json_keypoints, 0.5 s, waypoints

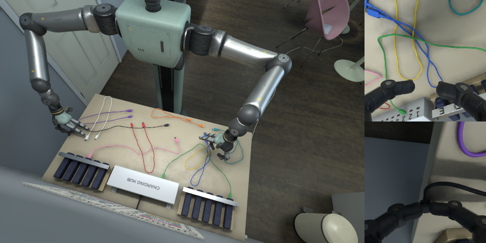R 544 -420 8, 40 17 -90, -24 97 8, 7, tips 0 -12 130, 23 107 125, 0 12 131, -23 101 130. L 464 439 138, 20 -15 -97, 63 78 1, 25, tips 0 23 129, 23 -103 129, 0 -20 131, -23 -103 129. Base. Camera 768 306 966, -46 -8 -89, -26 96 5
{"right": {"points": [496.5, -440.9, 116.0, 547.5, -433.2, 6.8, 541.1, -407.5, 8.9], "thumb": [0.0, -12.0, 129.6], "index": [23.0, 106.6, 125.2], "middle": [0.0, 12.3, 131.2], "ring": [-23.0, 101.4, 130.0]}, "left": {"points": [440.6, 457.7, 254.1, 478.5, 456.7, 138.1, 450.1, 421.8, 137.8], "thumb": [0.0, 22.6, 128.9], "index": [23.0, -102.6, 129.2], "middle": [0.0, -20.2, 130.9], "ring": [-23.0, -102.6, 128.9]}, "base": [0.0, 0.0, 0.000]}

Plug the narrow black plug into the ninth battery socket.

{"right": {"points": [498.7, -431.6, 146.5, 548.7, -422.2, 37.3, 544.0, -402.8, 38.7], "thumb": [0.0, 6.3, 115.5], "index": [23.0, 104.0, 127.8], "middle": [0.0, -15.9, 109.2], "ring": [-23.0, 102.6, 128.8]}, "left": {"points": [441.0, 457.3, 254.1, 479.0, 456.3, 138.1, 450.4, 421.1, 137.9], "thumb": [0.0, 22.5, 128.9], "index": [23.0, -102.8, 129.1], "middle": [0.0, -20.3, 130.8], "ring": [-23.0, -103.0, 128.5]}, "base": [0.0, -0.1, 0.000]}
